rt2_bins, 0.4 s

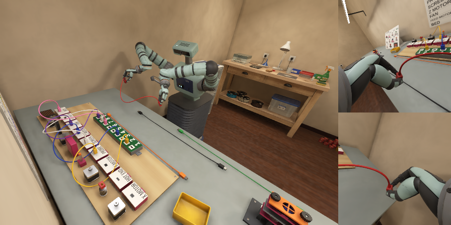R 593 -254 134, 45 -8 -89, 39 -88 28, 4, tips 14 27 104, 15 50 105, 5 38 53. L 634 168 133, 44 9 -89, -38 -88 -28, 5, tips 13 -26 104, 13 -50 105, 6 -38 53. Base. Camera 1245 729 565, -67 -53 -51, -67 73 12

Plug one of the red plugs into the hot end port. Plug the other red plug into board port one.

0 119 152 146 183 88 74 255 128 128 128 128 128 128 128 128 128 129 118 146 73 88 182 255 128 128 128 128 128 128 128 128 128 128 128 128
